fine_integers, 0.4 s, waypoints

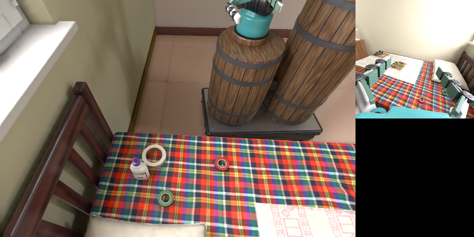R 370 390 553, -21 97 -10, 97 19 -14, 116. Camera 623 991 851, 0 -60 -80, -100 2 -2
37038,39026,55349,-11928,-12838,-9132,11600

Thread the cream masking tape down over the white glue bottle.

38079,39407,53980,-11928,-12838,-9132,11600
